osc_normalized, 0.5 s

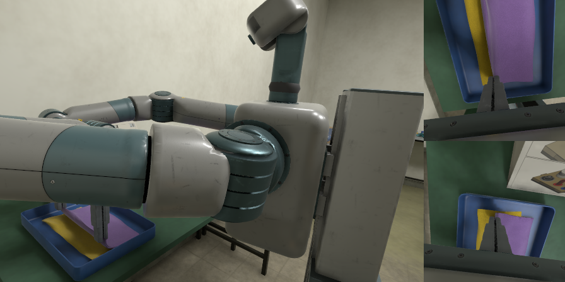R 657 121 52, 0 -1 -100, -19 -98 0, 2. L 432 165 53, -1 0 -100, -19 -98 0, 2. Base. Camera -27 553 448, 39 -89 -23, -90 -42 8

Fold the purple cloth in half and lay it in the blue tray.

[0.033, 0.179, -0.082, -0.009, 0.011, 0.000, 0.69, 0.034, 0.179, -0.091, 0.003, -0.007, -0.002, 0.68, 0.000, 0.000, 0.000]
